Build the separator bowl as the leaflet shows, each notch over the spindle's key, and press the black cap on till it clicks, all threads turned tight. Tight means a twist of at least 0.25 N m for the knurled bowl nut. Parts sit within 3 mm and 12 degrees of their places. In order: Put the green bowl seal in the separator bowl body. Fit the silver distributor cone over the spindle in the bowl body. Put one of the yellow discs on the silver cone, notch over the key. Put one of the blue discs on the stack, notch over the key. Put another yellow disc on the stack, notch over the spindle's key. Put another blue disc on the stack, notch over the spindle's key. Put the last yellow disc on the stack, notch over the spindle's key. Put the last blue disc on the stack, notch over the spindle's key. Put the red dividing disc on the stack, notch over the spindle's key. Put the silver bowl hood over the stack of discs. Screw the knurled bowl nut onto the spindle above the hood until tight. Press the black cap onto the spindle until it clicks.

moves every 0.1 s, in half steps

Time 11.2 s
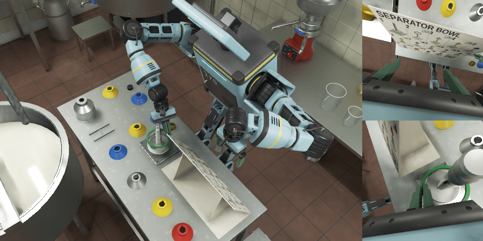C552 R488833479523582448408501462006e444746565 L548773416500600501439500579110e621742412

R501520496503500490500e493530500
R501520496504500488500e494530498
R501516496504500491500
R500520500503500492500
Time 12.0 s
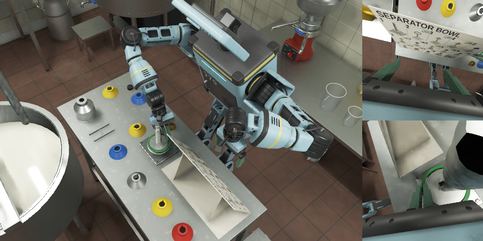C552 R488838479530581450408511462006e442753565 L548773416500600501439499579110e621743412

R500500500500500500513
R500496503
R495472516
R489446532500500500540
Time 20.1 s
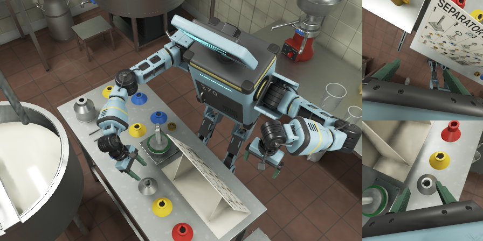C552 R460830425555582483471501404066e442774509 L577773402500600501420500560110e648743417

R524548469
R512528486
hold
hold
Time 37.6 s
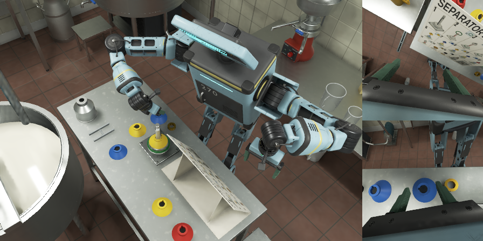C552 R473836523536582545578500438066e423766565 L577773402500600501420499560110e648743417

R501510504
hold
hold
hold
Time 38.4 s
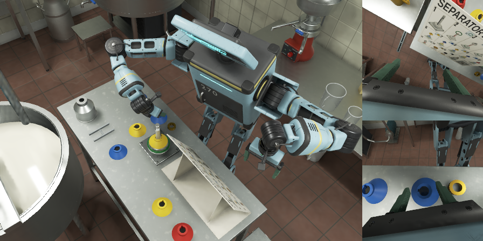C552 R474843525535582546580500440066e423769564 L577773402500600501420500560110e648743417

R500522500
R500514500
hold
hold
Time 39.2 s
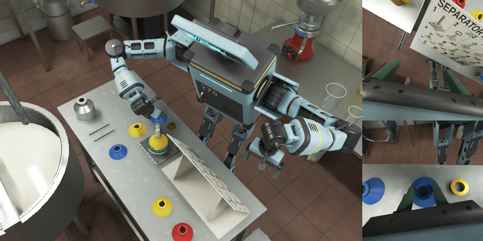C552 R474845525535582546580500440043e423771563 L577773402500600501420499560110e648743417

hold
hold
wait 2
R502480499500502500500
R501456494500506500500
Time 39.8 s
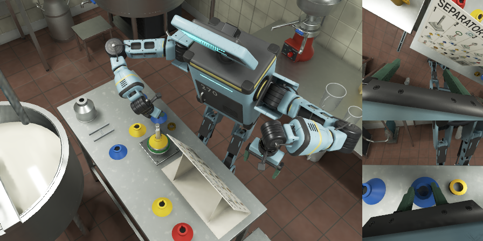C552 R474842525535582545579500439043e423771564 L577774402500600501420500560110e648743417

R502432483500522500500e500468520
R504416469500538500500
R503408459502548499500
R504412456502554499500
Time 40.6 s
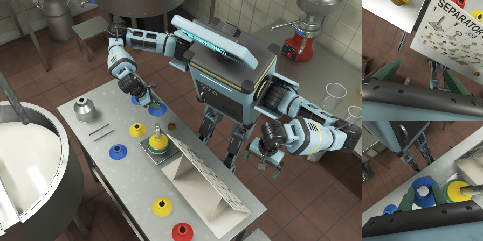C552 R475807508556582510517500402043e425758576 L577773402500600501420499560110e648743417

R503432452500558500500
R502436445500556500500
R504446433500556500500
R504456421500558500500e501468479
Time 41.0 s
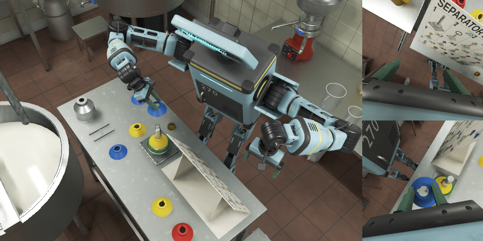C552 R476794495555582486474500403043e425754577 L577773402500600501420500560110e648743417

R503474406500556500500
R501492400500550500500
R503512419500536500500
R502524448500522500500
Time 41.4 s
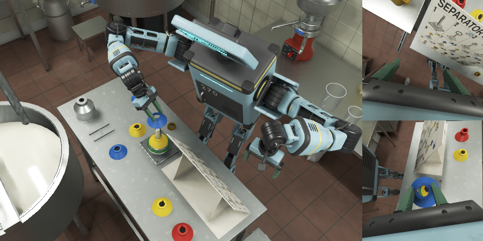C552 R477794476548582469445501416043e425748567 L577774402500600501420500560110e648743417

R500520477
R499508496
R500502500
R500502500500500500500
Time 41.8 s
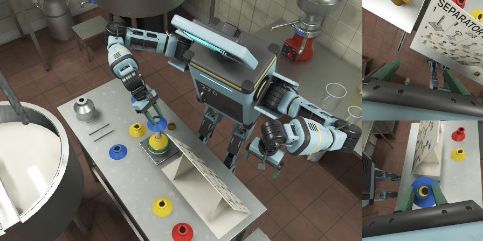C552 R477795474547582468443500418043e425749564 L577773402500600501420500560110e648743417

hold
R500500500
R500500500
R500510500
R502520499
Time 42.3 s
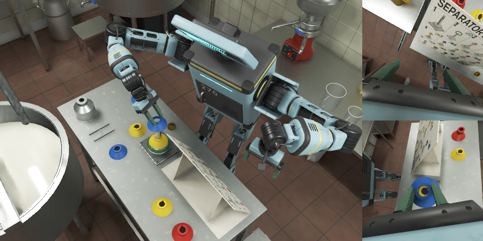C552 R476796474547582468443500418043e425749564 L577773402500600501420499560110e648743417

R502530499
R499536498e499506496
R500538500
R500538500
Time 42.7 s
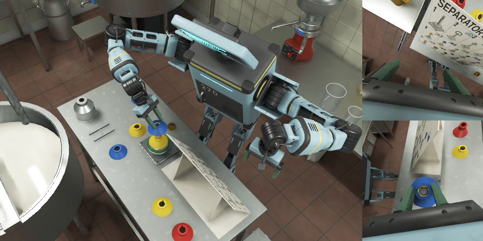C552 R477804474547582468443500418043e425751563 L577773402500600501420499560110e648742417

R500548500
R500558500
R500562500
R500562500
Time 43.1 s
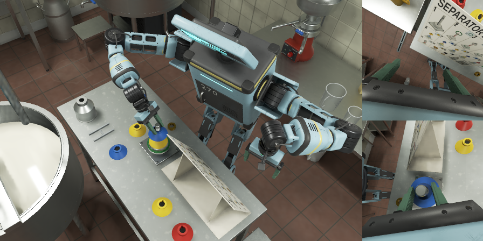C552 R477816474547582468443500418043e424756562 L577774402500600501420500560110e648743417

R500560500e497518492
R500554500e499514488
R500540500
R499524498
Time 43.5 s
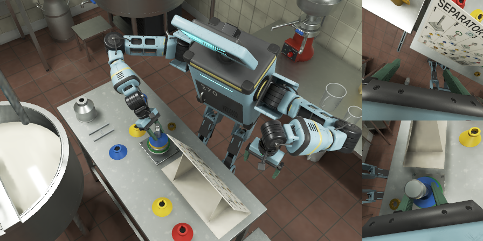C552 R477827474547582468443500418043e423760560 L577773402500600501420499560110e648743417

hold
R498504501
hold
hold
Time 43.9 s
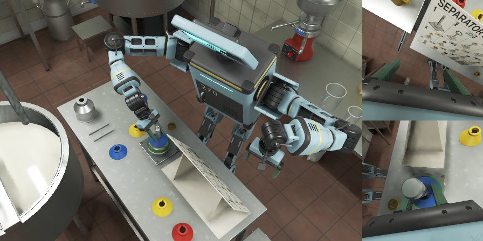C552 R477828474547582467443500418043e423760560 L577773402500600501420499560110e648743417

R498506501503502500523
R495504504
R478488515500500500500
R458468528497496500500
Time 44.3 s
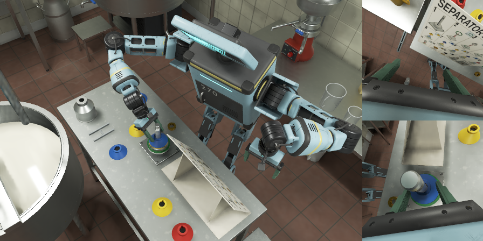C552 R473826476547582468443500418066e423761562 L577774402500600501420499560110e648743417

R451468538500476500500
R454478539500456500500
R463490534500442500500
R472500529500436500500e499500470
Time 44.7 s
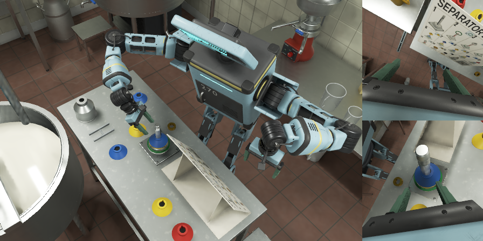C552 R464823484555582485474500403066e423762568 L577773402500600501420500560110e648743417

R477506526500434500500e498498456
R480510526500432500500e500500452
R481512525500432500500
R480506520500434500500
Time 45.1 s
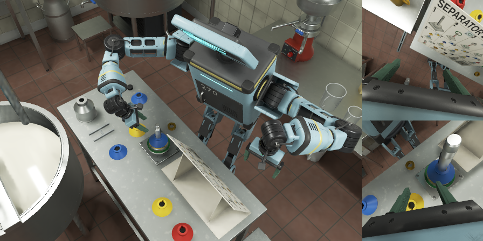C552 R459824490556582514525500403066e423762558 L577773402500600501420500560110e648742417

R480514523501434502500
R480512523500434500500
R480510523500434500500e505498458
R479510522500434500500e506494462
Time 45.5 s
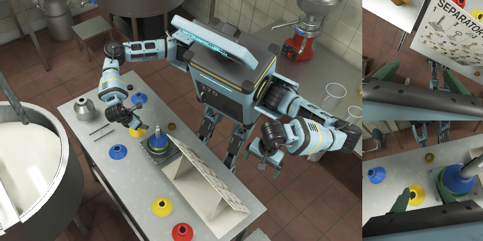C552 R455827495542582539568500427066e424763548 L577774402500600501420500560110e648743417

R477510523498434501500e507496467
R476512521498434501500e506498472
R477516523500434500500e506500475
R476516521500434500500e505500481
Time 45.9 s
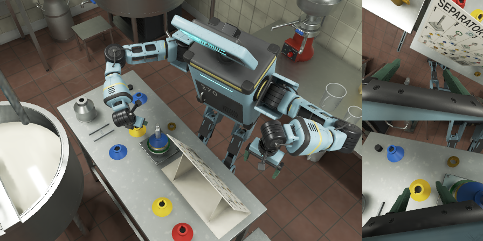C552 R450830500518582555595500469066e426763542 L577773402500600501420500560110e648743417

R475518520500434500500
R476526521500438500500
R482530516500452500500
R487530510500468500500
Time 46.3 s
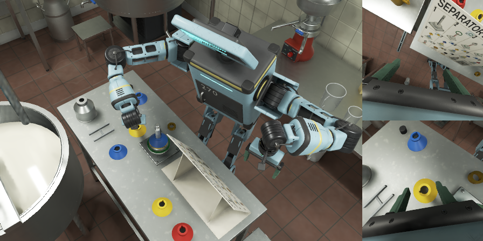C552 R445835503495582557600500509066e426764541 L577774402500600501420500560110e648743417

R494520505500484500500
hold
R500500500
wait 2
R501524502
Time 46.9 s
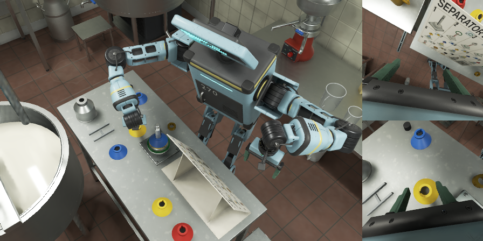C552 R445837504492582557599500514066e426765541 L577773402500600501420500560110e648743417

R504546505
R502542506
R500526503498500501500
R500512500
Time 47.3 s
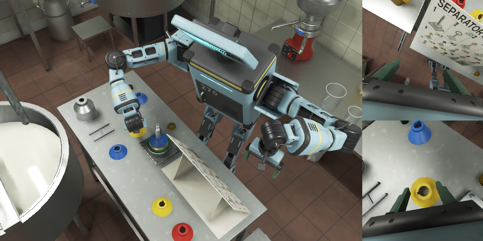C552 R445845505492582557599500514066e426769540 L577773402500600501420500560110e648743417

hold
hold
R500500500500500500464
hold
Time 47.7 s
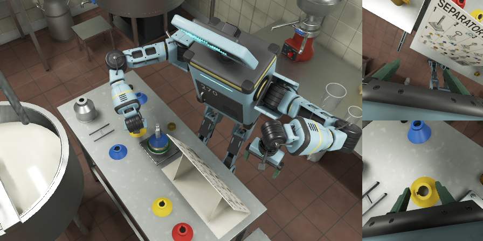C552 R445845505492582557599500514056e426769540 L577773402500600501420499560110e648743417

hold
hold
hold
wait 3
R502478499500506500500e498482501
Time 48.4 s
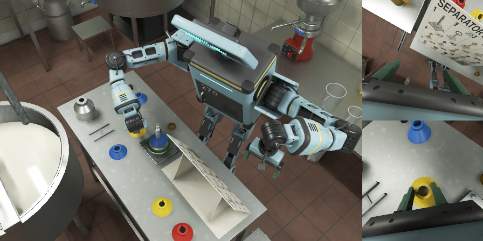C552 R445845505492582557599500514043e426769540 L577773402500600501420500560110e648743417

R503454498500514500500
R509436493500532500500
R514432489502550499500
R517436486502560499500
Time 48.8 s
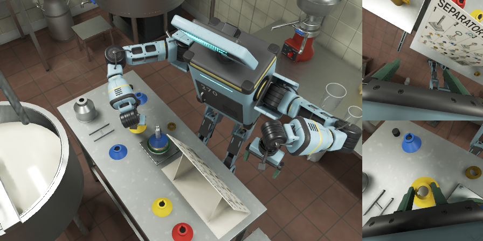C552 R447833503505582557600500490043e425763542 L577773402500600501420499560110e648743417

R519442485500564500500
R519446485500564500500e497478525
R519448485502564499500
R516452485500564500500
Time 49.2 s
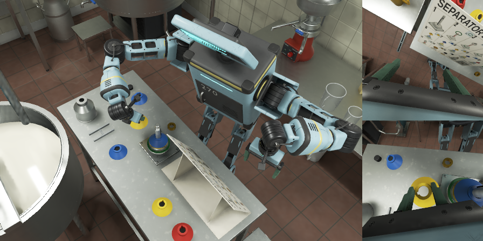C552 R451821500531582548583500445043e425759548 L577773402500600501420499560110e648742417

R516456485500564500500
R516454485500564500500
R514456486502562499500e497484545
R513456484500562500500e500482551
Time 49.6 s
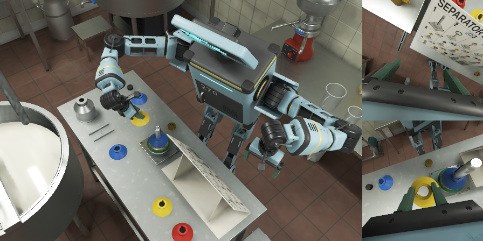C552 R455811497550582528548500412043e424757557 L577774402500600501420499560110e648743417

R515458483500564500500e501488553
R515458483500564500500e502490554
R516462482500564497500e504492553
R518460478499564498500
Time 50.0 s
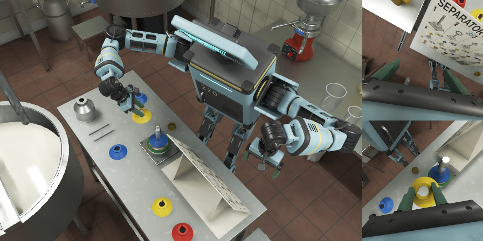C552 R458802493557582501502500400043e424754569 L577774402500600501420499560110e648743417

R520460477500562500500
R523466474500562500500
R526468469500564500500
R531476465502564499500
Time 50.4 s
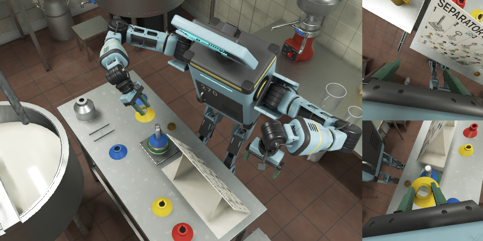C552 R463794487551582474456500410043e426752577 L577773402500600501420499560110e648743417

R536484462502564499500e504476505
R541492455500562500500e504470489
R544500453500560500500e506456472
R537516460502548499500e504460466
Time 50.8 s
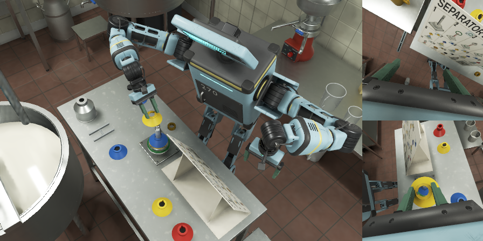C552 R472792477534582454420500440043e427746575 L577774402500600501420500560110e648743417

R528522471500534500500e506468462
R516518485500520500500
R505508496
hold
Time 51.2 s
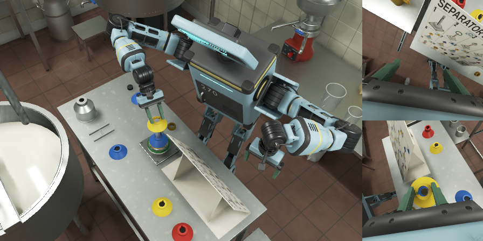C552 R476795473526582449411500454043e427741569 L577773402500600501420500560110e648743417

hold
hold
R500516500
R501532502
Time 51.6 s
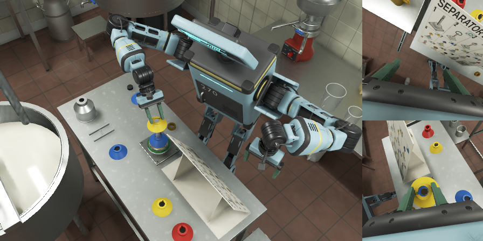C552 R476797473526582449411500454043e427742569 L577773402500600501420499560110e648743417

R501542502500498500500
R500544500
R500548500
R500552500
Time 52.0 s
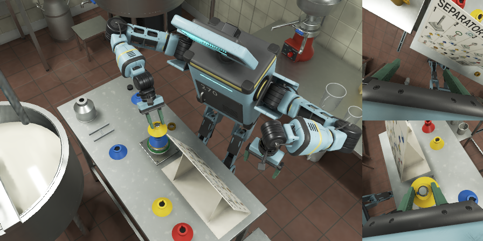C552 R476806473527582449412500453043e426746568 L577773402500600501420500560110e648743417

R500558500e494520487
R500562500e496516482
R500560500
R500552500
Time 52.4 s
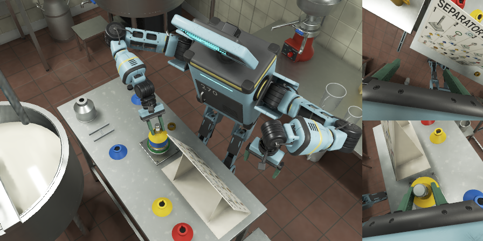C552 R476819473526582449412500453043e425750564 L577773402500600501420499560110e648742417

R498542501
R497522500
R500510500
hold
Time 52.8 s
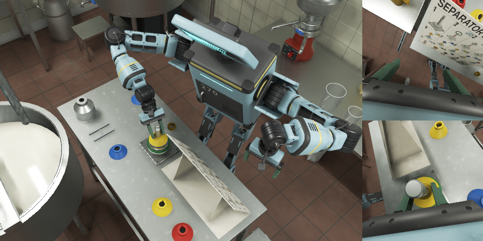C552 R476825473526582449412500453043e424753563 L577773402500600501420500560110e648742417

hold
hold
R498504501500498500524
R497502505
R489486524e499512541
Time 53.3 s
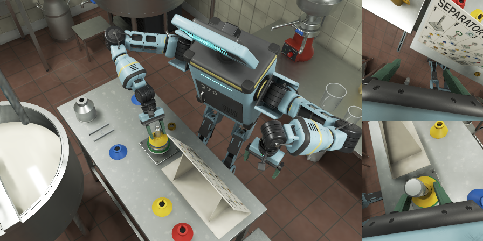C552 R476826474527582449412499453061e424754564 L577774402500600501420499560110e648742417

R474468548e503516584
R461468577500492500500
R459476596500480500500
R462496604500468500500
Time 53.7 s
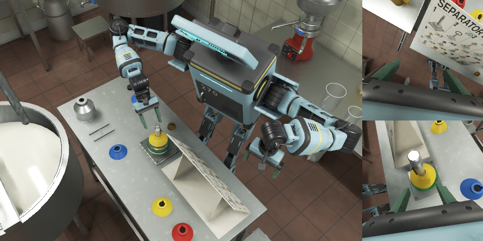C552 R468820489530582451415499447067e427759587 L577773402500600501420499560110e648743417

R463512605500460500500
R463520608500452500500
R462520614502448499500
R461520615502446499500
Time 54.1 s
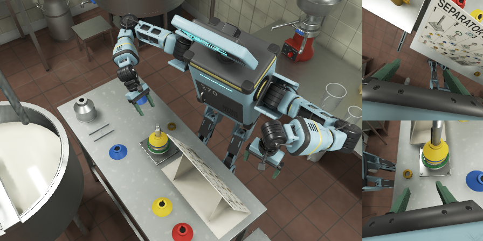C552 R460823513544582464438499422067e438769609 L577773402500600501420499560110e648743417

R461522615500444500500
R459524613500444500500
R459524613503448500500
R459524613503454500500
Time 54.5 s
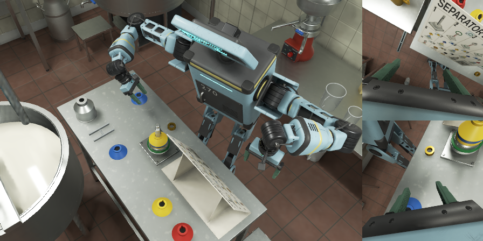C552 R452828538555582484473499404067e446773619 L577773402500600501420499560110e648743417

R460528608501460502500e531516526
R469538580501470502500
R481544548503482500500
R490530523503492500500
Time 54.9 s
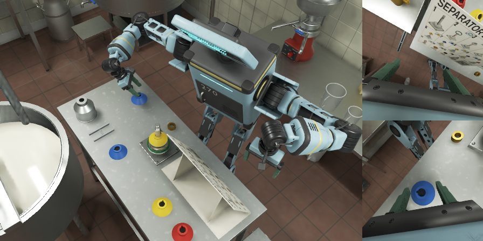C552 R446835556558582497495499400067e450775623 L577773402500600501420499560110e648743417

hold
R498502501
hold
hold
R502516503
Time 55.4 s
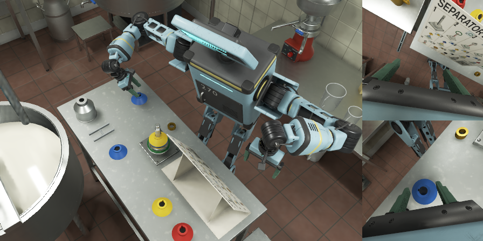C552 R445836557557582498496500400067e450775623 L577773402500600501420500560110e648743417

R505534506
R503538508
R500532503
R500522500
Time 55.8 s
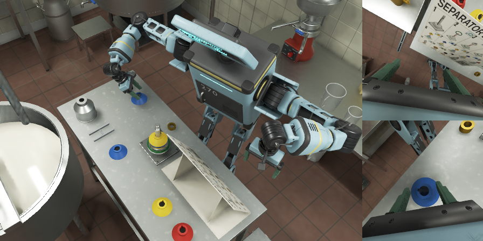C552 R446844558558582498496500400067e449774623 L577773402500600501420500560110e648743417

R500512500
R500506500
hold
hold
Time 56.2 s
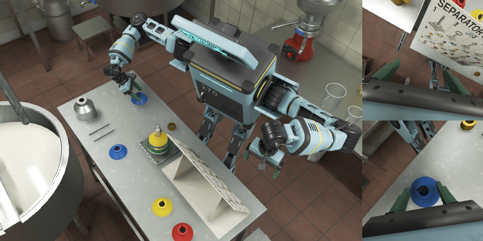C552 R446845558557582498496500400067e449774622 L577773402500600501420500560110e648743417

R500500500500500500464
hold
hold
hold
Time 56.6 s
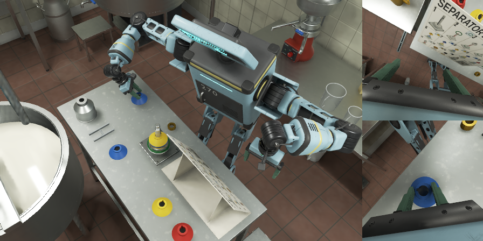C552 R446845558558582498496500400043e449774622 L577773402500600501420499560110e648743417

R500500500
hold
hold
R502480499
R504456492500502500500
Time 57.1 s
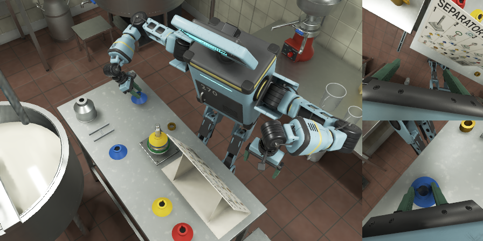C552 R446842557557582498496500400043e449774623 L577773402500600501420500560110e648743417

R512436470500506500500
R521426446500508500500
R527424428500510500500
R530426418502514499500
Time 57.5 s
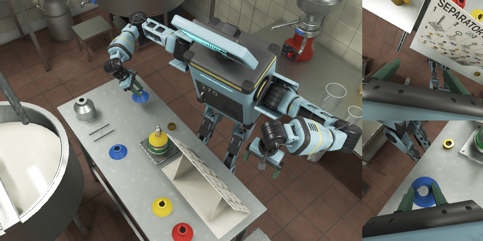C552 R451827545556582494489500401043e447773621 L577773402500600501420500560110e648743417

R531426417500518497500
R531426417499518498500
R531428417499518498500
R533428416500520500500
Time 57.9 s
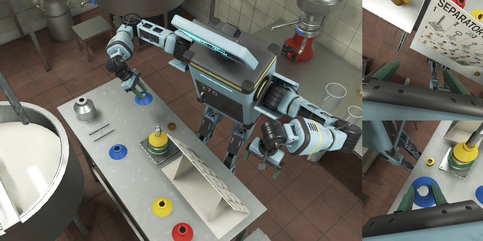C552 R458811526555582486475500403043e439768611 L577773402500600501420500560110e648743417

R532430414500520500500
R532430414500520500500
R534438410499520498500
R536448403499520498500e467452419
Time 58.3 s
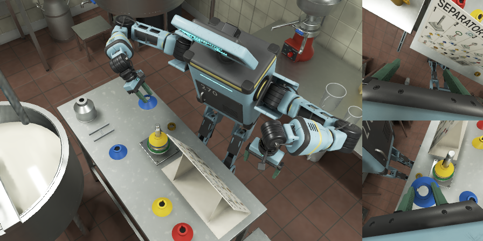C552 R465796506553582478461500408043e431761597 L577773402500600501420500560110e648743417

R538462399500518500500e472448410
R538474396500518500500e479452405
R538488393499516498500e485460400
R535500399497512500500
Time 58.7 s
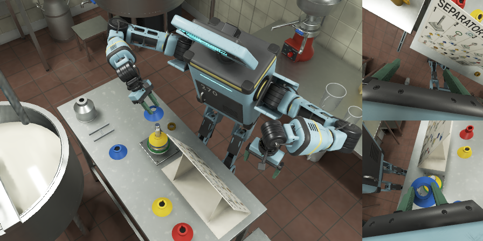C552 R473791484550582472450501413043e426751576 L577773402500600501420500560110e648743417

R528516422498508501500
R517528451500506500500
R507520477
R501508494
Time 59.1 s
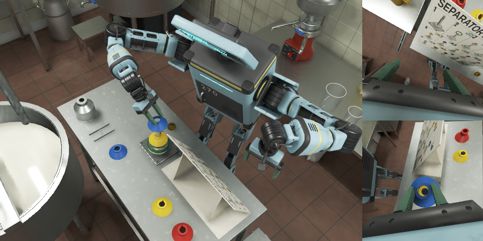C552 R477795474549582470448501415043e425749563 L577774402500600501420500560110e648743417

hold
hold
hold
R497516500
R496532501
